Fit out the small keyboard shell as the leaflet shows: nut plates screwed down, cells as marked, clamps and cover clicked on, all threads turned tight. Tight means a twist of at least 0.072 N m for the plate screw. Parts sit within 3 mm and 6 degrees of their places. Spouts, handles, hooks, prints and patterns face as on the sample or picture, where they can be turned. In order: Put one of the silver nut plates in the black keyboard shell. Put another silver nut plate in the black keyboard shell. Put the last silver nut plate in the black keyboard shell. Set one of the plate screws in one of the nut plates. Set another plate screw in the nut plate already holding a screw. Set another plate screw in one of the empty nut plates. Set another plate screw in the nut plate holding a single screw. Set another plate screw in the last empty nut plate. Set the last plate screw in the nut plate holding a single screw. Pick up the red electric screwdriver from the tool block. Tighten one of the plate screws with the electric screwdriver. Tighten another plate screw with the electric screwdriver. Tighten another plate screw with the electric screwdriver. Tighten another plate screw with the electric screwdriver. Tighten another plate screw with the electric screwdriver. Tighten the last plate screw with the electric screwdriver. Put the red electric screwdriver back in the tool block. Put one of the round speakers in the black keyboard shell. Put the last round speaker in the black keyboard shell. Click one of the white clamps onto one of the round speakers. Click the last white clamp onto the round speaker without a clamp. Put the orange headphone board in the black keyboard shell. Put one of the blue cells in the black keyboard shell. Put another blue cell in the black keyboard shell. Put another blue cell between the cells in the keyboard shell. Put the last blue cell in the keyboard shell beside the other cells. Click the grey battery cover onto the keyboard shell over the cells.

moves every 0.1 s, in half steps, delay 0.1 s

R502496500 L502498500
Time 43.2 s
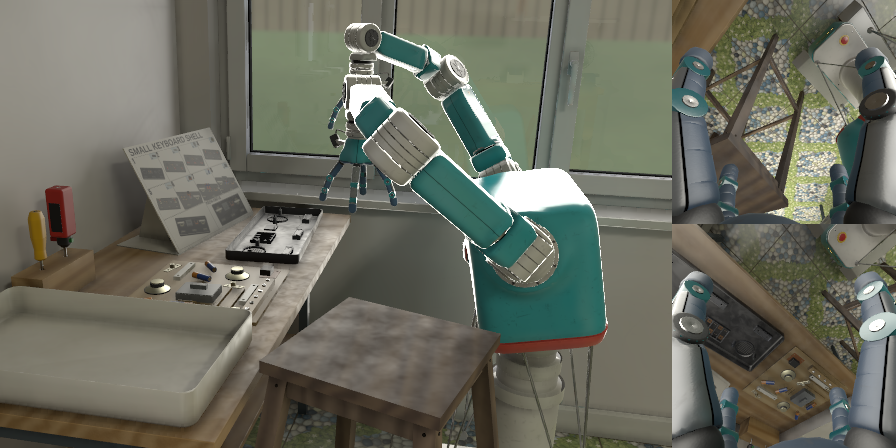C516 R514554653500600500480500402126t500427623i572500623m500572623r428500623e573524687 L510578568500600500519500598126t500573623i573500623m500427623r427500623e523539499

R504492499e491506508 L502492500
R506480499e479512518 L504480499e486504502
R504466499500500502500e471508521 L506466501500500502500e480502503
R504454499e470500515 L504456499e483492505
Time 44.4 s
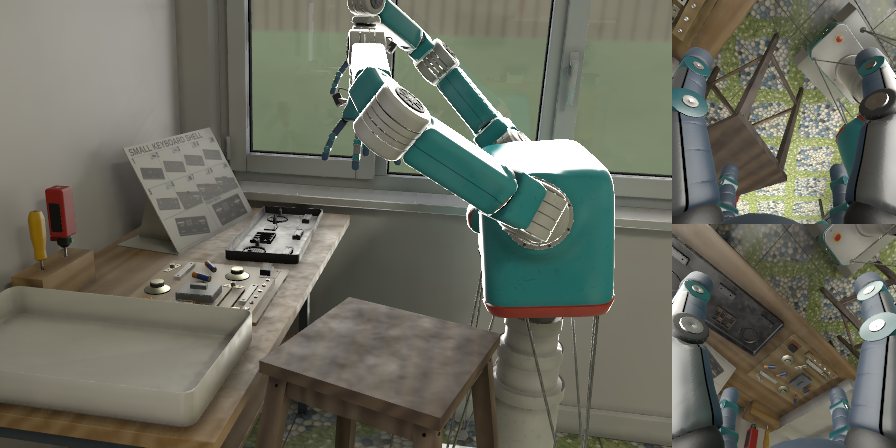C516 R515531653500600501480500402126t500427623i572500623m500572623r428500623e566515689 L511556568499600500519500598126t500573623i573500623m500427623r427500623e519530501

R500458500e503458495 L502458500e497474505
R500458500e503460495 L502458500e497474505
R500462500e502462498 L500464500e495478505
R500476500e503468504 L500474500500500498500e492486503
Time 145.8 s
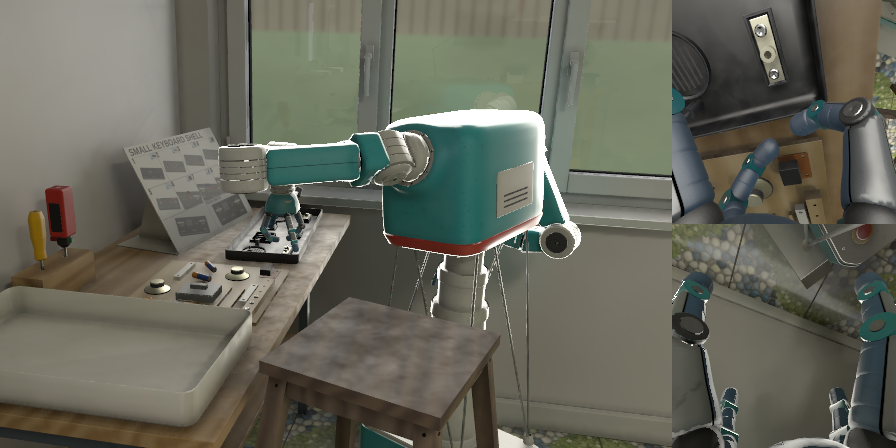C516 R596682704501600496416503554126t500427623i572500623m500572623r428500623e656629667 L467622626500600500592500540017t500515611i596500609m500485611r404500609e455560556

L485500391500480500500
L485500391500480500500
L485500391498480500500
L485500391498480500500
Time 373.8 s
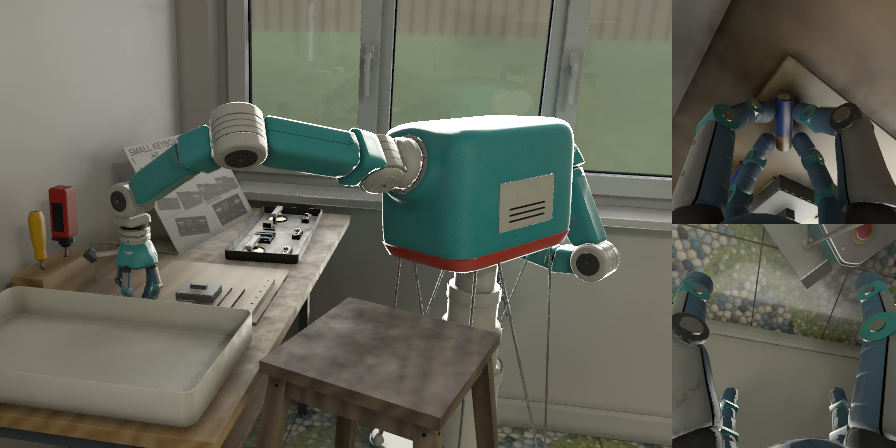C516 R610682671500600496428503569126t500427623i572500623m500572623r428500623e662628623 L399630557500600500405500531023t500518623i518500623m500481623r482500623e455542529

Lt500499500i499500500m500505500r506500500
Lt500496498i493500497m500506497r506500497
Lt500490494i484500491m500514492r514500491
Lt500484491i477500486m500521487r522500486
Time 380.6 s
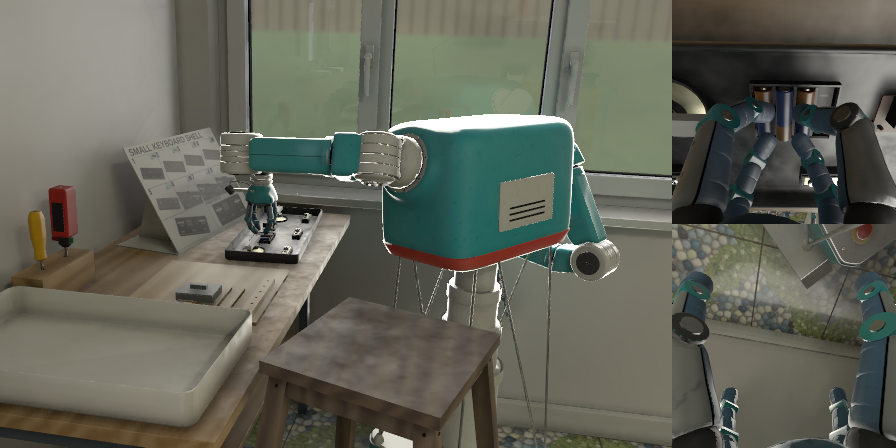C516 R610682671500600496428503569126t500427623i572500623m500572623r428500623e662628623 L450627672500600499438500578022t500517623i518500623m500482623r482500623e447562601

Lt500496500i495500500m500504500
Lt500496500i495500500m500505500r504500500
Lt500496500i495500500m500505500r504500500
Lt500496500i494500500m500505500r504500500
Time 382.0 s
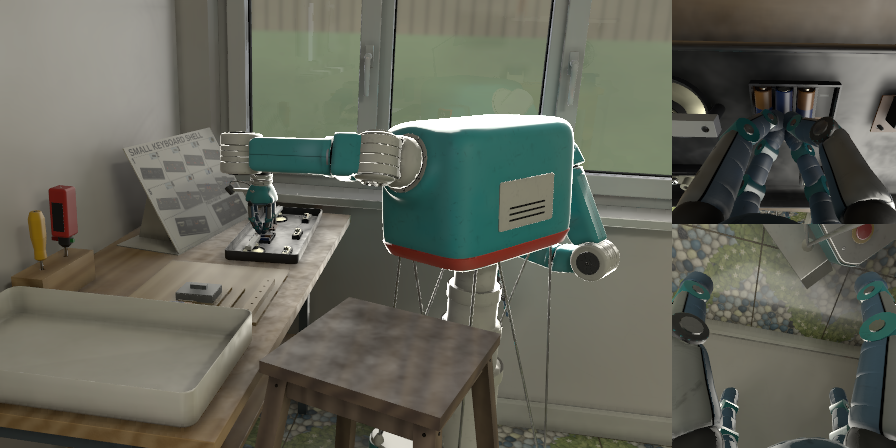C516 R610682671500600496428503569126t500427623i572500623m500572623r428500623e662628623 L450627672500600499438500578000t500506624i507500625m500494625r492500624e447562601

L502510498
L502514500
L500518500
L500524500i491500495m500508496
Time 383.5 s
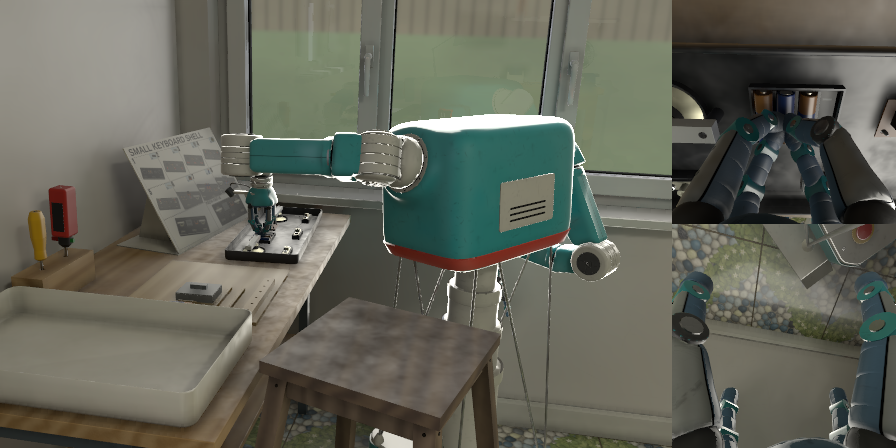C516 R610682671500600496428503569126t500427623i572500623m500572623r428500623e662628623 L450629672500600499438500578000t500506623i506500624m500494623r493500623e447563601

L499442494t500517501i517500500m500483500r484500501
L491444461502500500500t500512501
L481460426504500499500
L475478403504500499500
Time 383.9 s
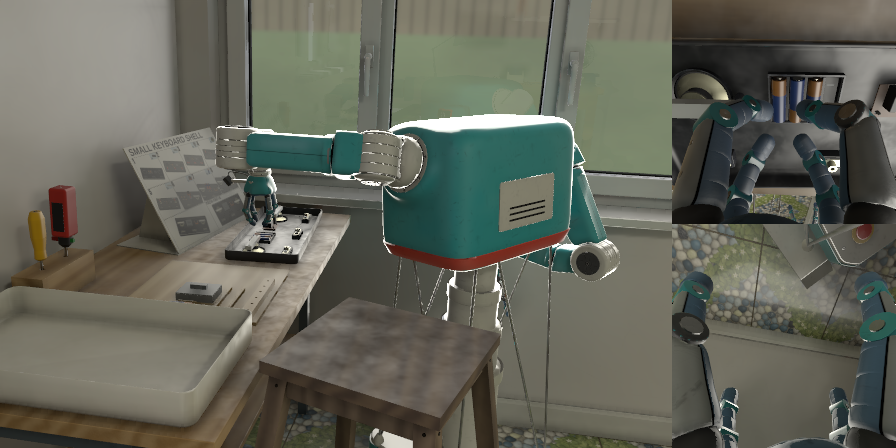C516 R610682671500600496428503569126t500427623i572500623m500572623r428500623e662628623 L448619664500600501438499578032t500523623i523500623m500478623r478500623e444557592

L474492395504500499500i501500500
L473500393504500499500e490478392
L473502393504500499500e499474391
L475500393504502497500
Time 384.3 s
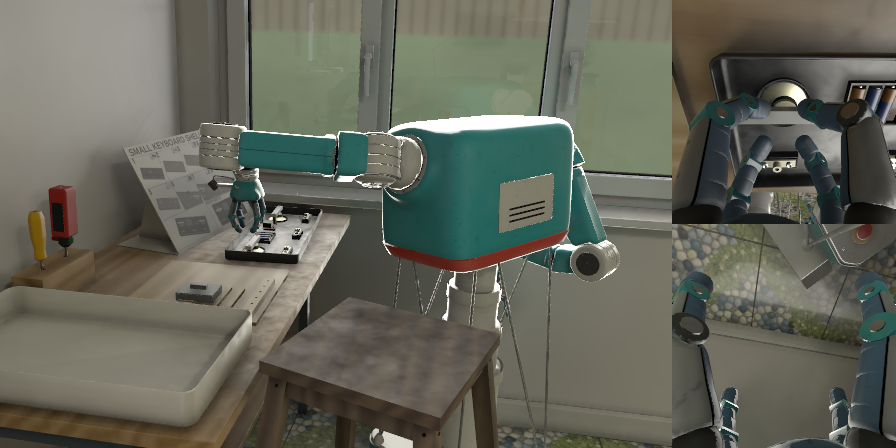C516 R610682671500600496428503569126t500427623i572500623m500572623r428500623e662628623 L443618644500600504438497578034t500524623i523500623m500477623r477500623e441554574

L473500391504502499500
L473502391504500499500
L474500395504500499500
L473500393
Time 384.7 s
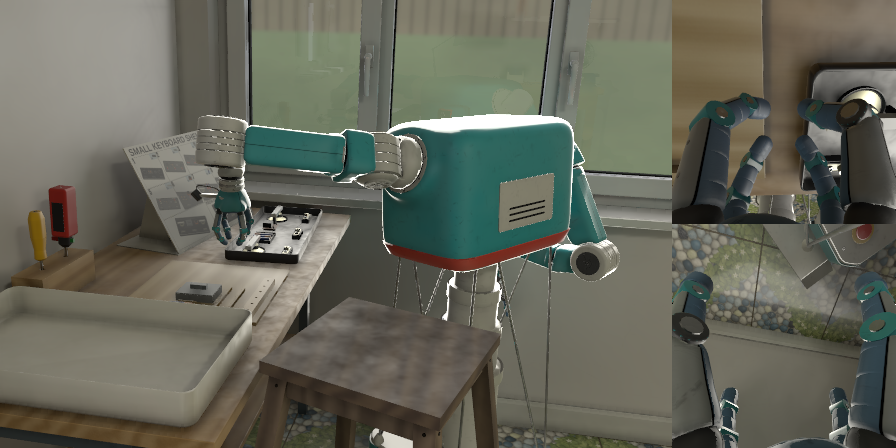C516 R610682671500600496428503569126t500427623i572500623m500572623r428500623e662628623 L437619620501600507438495578034t500524623i523500623m500477623r477500623e444548550

L473502393504502499500
L473502393
L473500393504500499500
L473500393504500499500
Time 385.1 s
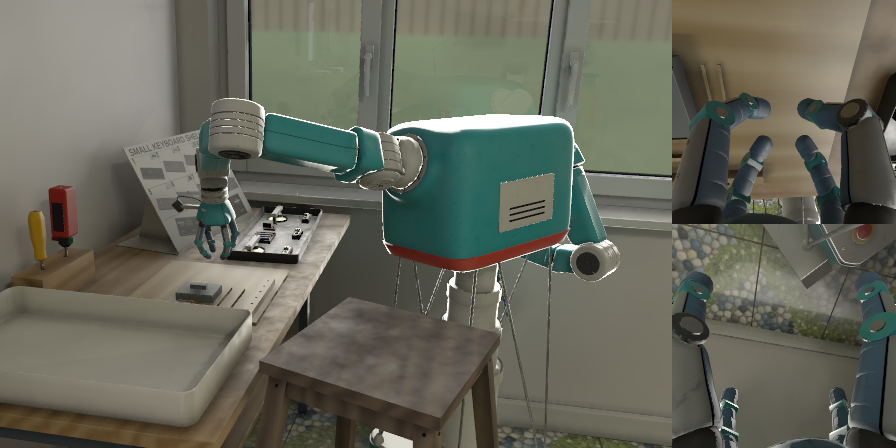C516 R610682671500600496428503569126t500427623i572500623m500572623r428500623e662628623 L432619597501600510439493579034t500524623i523500623m500477623r477500623e454539532

L471502391504500499500
L471502391504500499500
L473500393e543476468
L474500397502502500500e536484473
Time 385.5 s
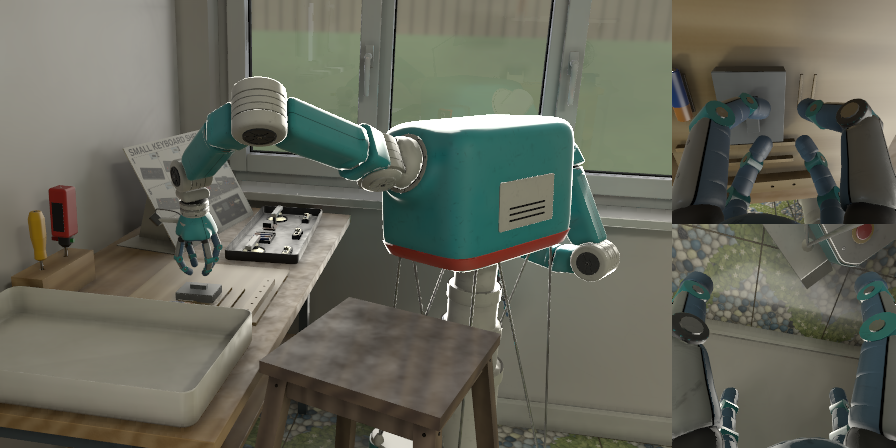C516 R610682671500600496428503569126t500427623i572500623m500572623r428500623e662628623 L426620574502599513439491579034t500524623i523500623m500477623r477500623e465530522

L475500405504502499500e529488479
L481500424
L489500449
L496500474500500500500
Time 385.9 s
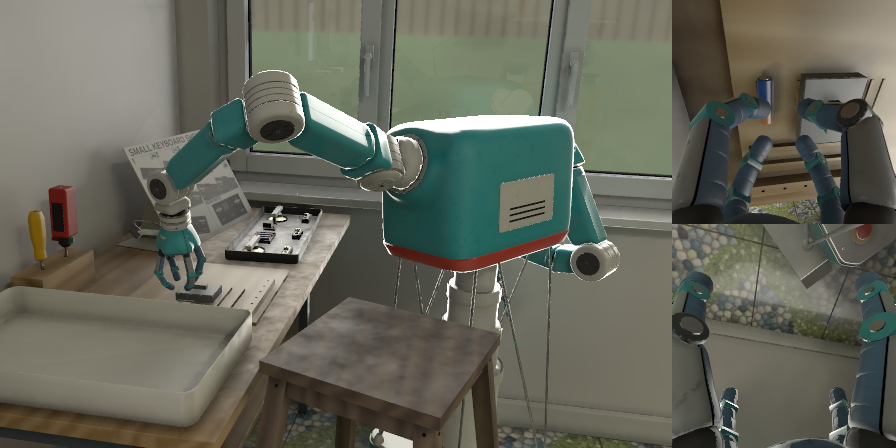C516 R610682671500600496428503569126t500427623i572500623m500572623r428500623e662628623 L421620556502599515439489579034t500524623i523500623m500477623r477500623e471527518

hold
L500498500
hold
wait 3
L500498502
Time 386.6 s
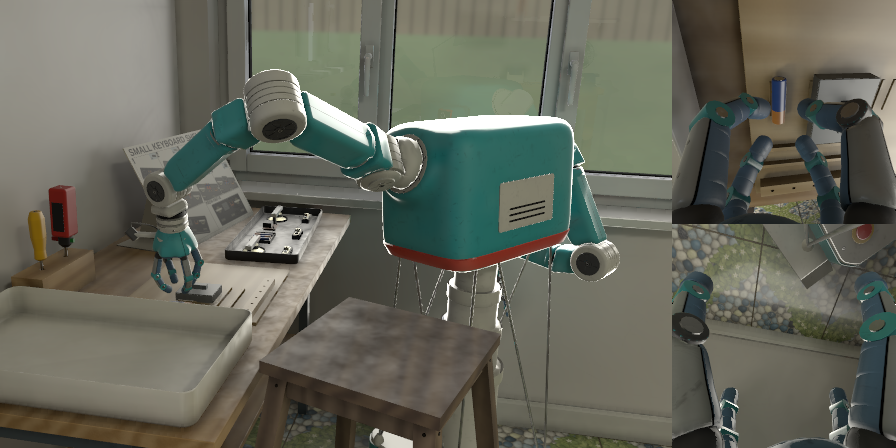C516 R610682671500600496428503569126t500427623i572500623m500572623r428500623e662628623 L421620554502599515439489579034t500524623i523500623m500477623r477500623e472527517

hold
hold
hold
L500504500496502501500
L500512502490504502500
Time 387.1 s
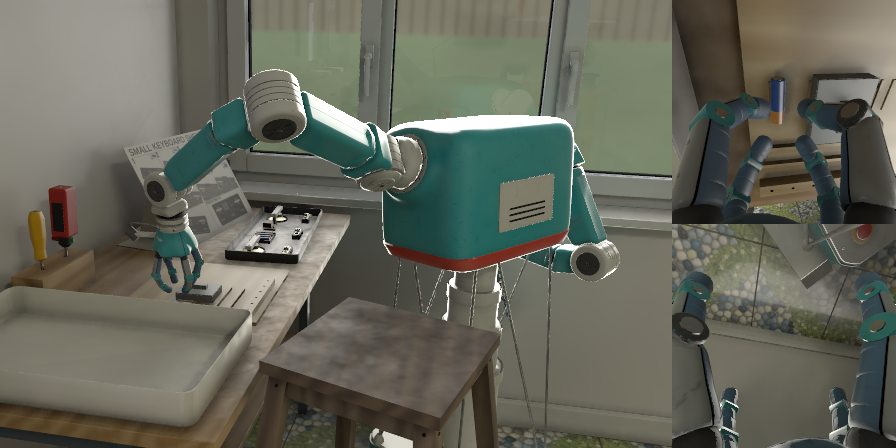C516 R610682671500600496428503569126t500427623i572500623m500572623r428500623e662628623 L421620554502599515439489579034t500524623i523500623m500477623r477500623e472527517

L501518504484506503500
L500522502482506503500
L500522502486506502500
L500522502490504502500
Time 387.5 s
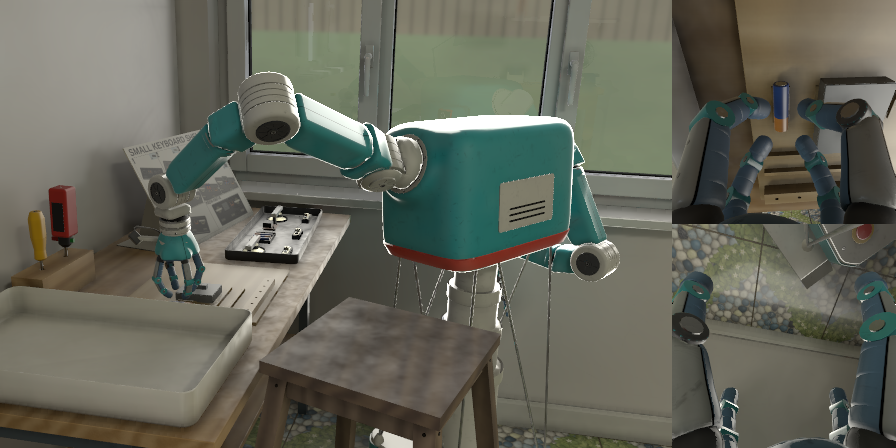C516 R610682671500600496428503569126t500427623i572500623m500572623r428500623e662628623 L421624554501600505443497582034t500524623i523500623m500477623r477500623e469528519

L502522500
L502522500498500500500
L500514500
hold
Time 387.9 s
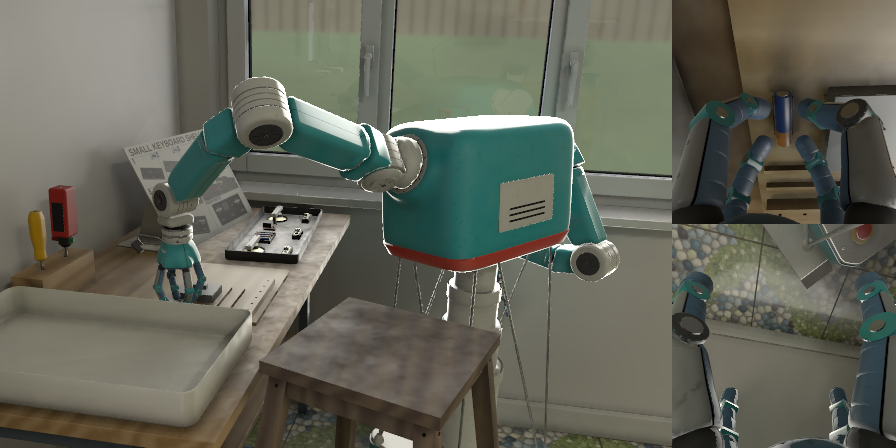C516 R610682671500600496428503569126t500427623i572500623m500572623r428500623e662628623 L421630554500600500444500583034t500524623i523500623m500477623r477500623e466531521

hold
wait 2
Lt500496500i495500500m500504500r505500500
Lt500495500m500505500r506500500
Lt500495500i494500500m500505500r506500500
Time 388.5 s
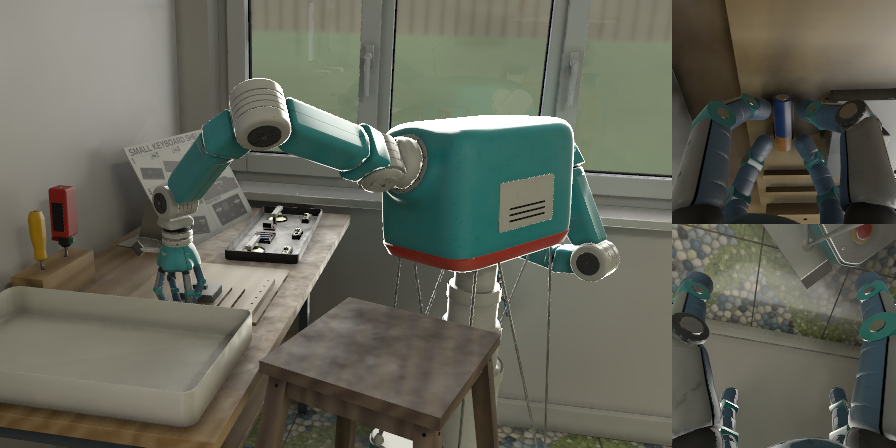C516 R610682671500600496428503569126t500427623i572500623m500572623r428500623e662628623 L421630554500600500444500583030t500522623i522500623m500478623r479500624e465531521

Lt500495500i494500500m500505500r506500500
Lt500495500i494500500m500505500r506500500
Lt500495500i499500499m500505500r502500499
Lt500499499i496500498m500502499r504500498
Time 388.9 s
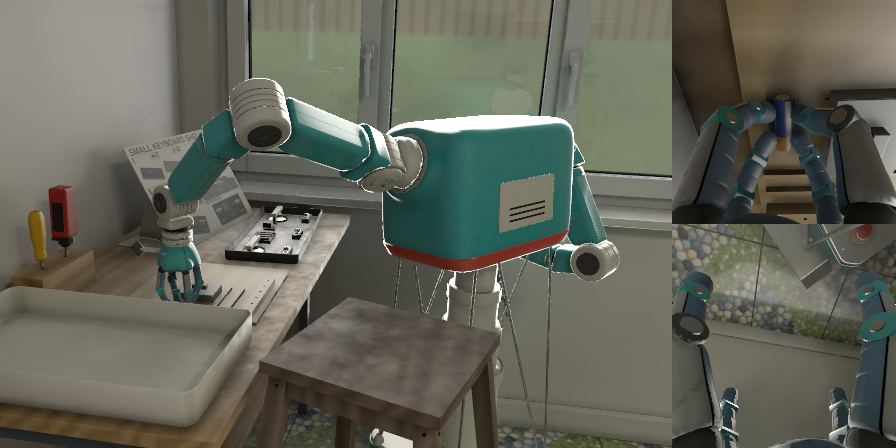C516 R610682671500600496428503569126t500427623i572500623m500572623r428500623e662628623 L421630554500600500444500583019t500516624i518500624m500483624r484500624e465531521

Lt500494497i487500494m500510495r512500494
Lt500488493i479500489m500519489r520500489
Lt500485491i476500486m500522486r523500486
Lt500487492r523500486
Lt500488493
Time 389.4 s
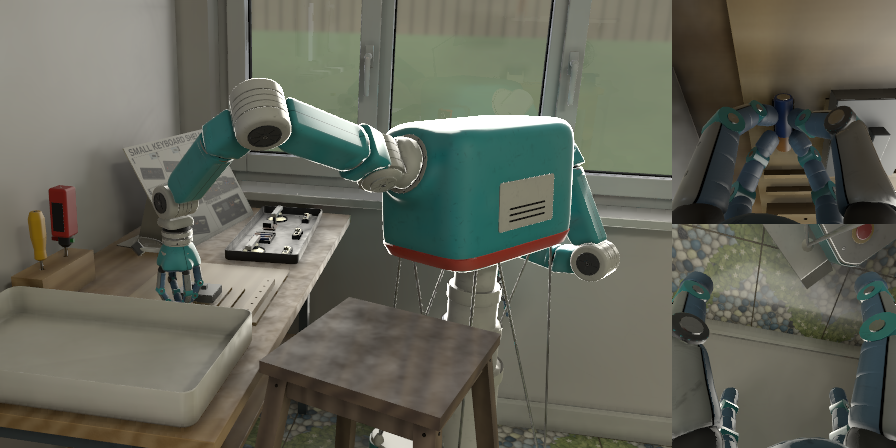C516 R610682671500600496428503569126t500427623i572500623m500572623r428500623e662628623 L421630554500600500444500583015t500513622i515500623m500485623r486500623e465531521

Lt500489494m500521487
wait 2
L500484500
L501466504
L505448519
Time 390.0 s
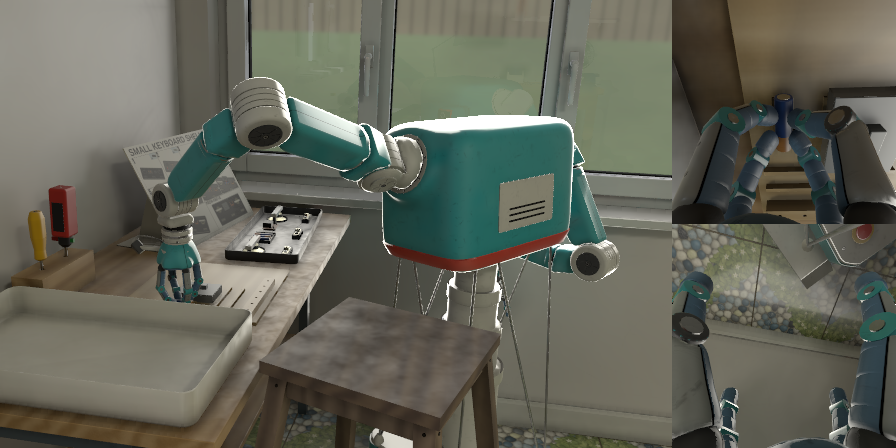C516 R610682671500600496428503569126t500427623i572500623m500572623r428500623e662628623 L421627554500600500444500583015t500513622i515500623m500485623r486500623e467530521

L509442541
L516462570
L523486596500498500500
L527500607
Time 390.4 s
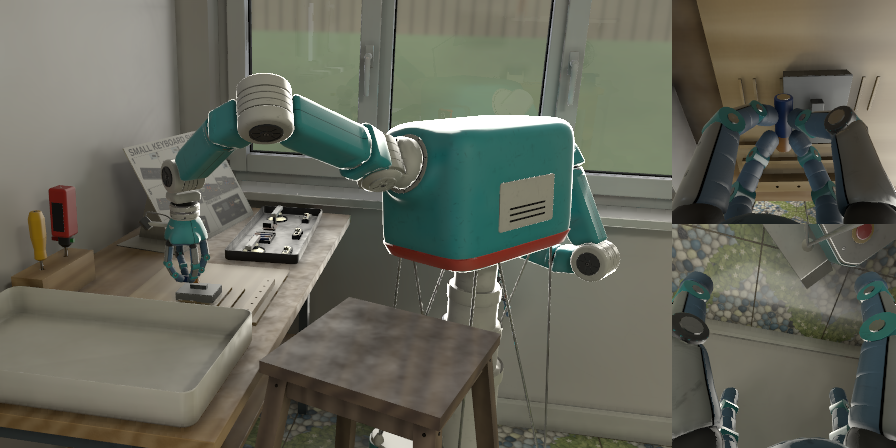C516 R610682671500600496428503569126t500427623i572500623m500572623r428500623e662628623 L424619566500600500444500583015t500513622i515500623m500485623r486500623e467529521

L527500609
L527500609
L527500609500498500500
L527500609
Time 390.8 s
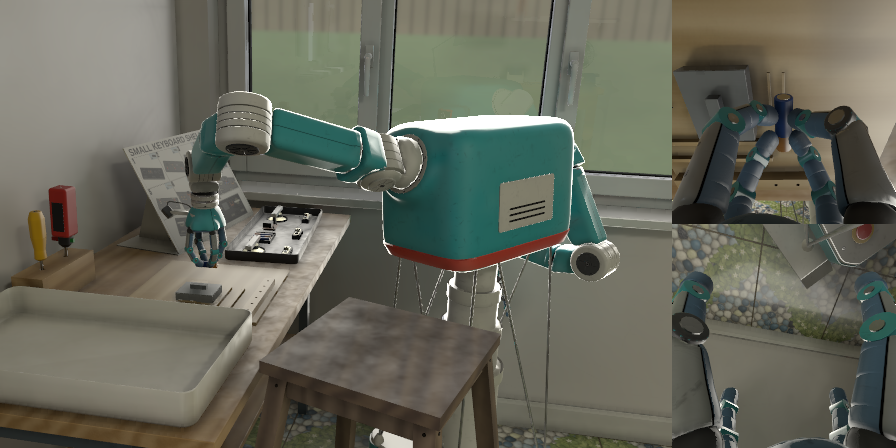C516 R610682671500600496428503569126t500427623i572500623m500572623r428500623e662628623 L429620589500600500443500582015t500513622i515500623m500485623r486500623e458536528

L527500609i478499487m500522487r522499487e453542567
L527500607502498500500i478499487r522499487
L527500609i478499487r522499487
L529502607500498500500i477499486r522499486
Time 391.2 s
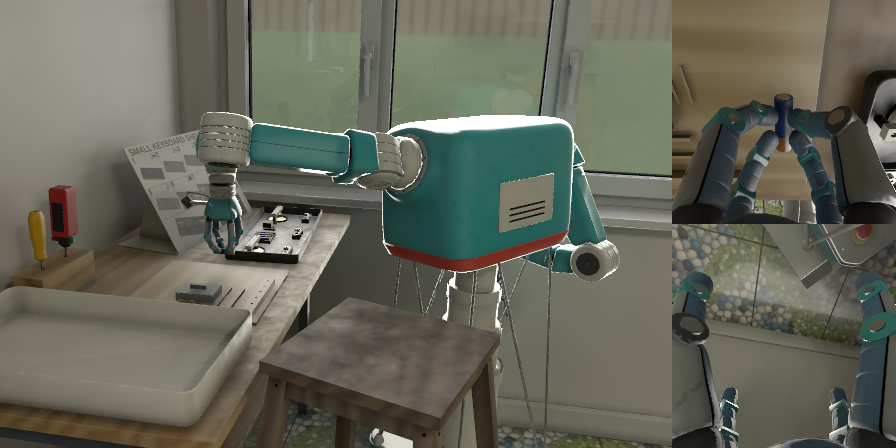C516 R610682671500600496428503569126t500427623i572500623m500572623r428500623e662628623 L435620613500600500442500581015t500513622i515500623m500485623r486500623e447546543

L527500607i477499486r522499486
L527500607500498500500i478498486r522498486
L527500609i478498486m500522486r522498486
L527500609i478498486r522498486
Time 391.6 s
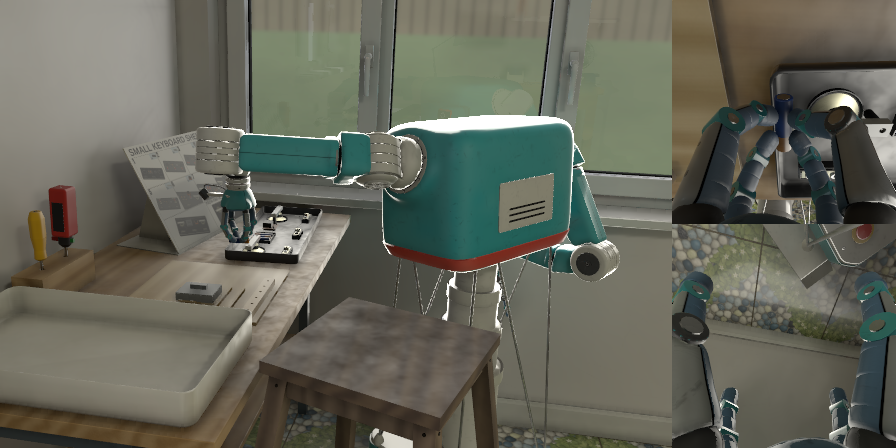C516 R610682671500600496428503569126t500427623i572500623m500572623r428500623e662628623 L441621637500600500441500580015t500513622i515500623m500485623r486500623e441554563

L527500607i478498486r522498486e506518603
L528500605500498502500i478498486r522498486e514514603
L529500607i478498486r522498486e521514608
L526502603500498500500i478498486r522498486
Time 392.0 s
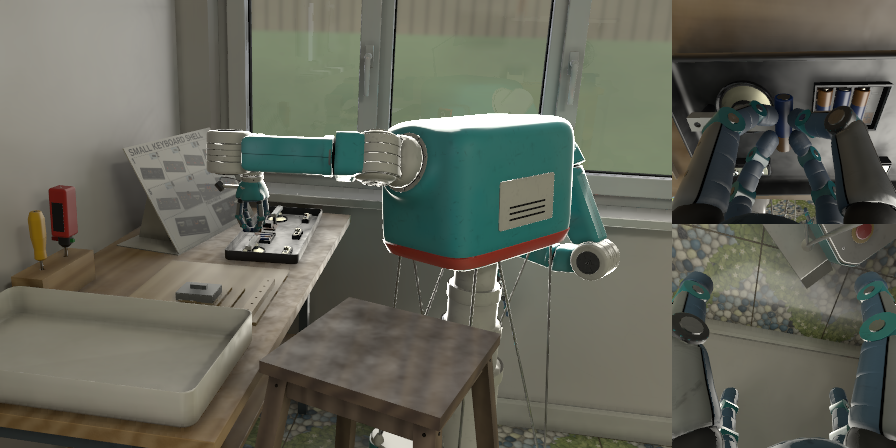C516 R610682671500600496428503569126t500427623i572500623m500572623r428500623e662627623 L447622660500600500440500580015t500513622i515500623m500485623r486500623e442559586

L523498596i478498486r522498486
L519496574i478498486r522498486
L515500550i478498486r522498486
L506498523i478498486r522498486
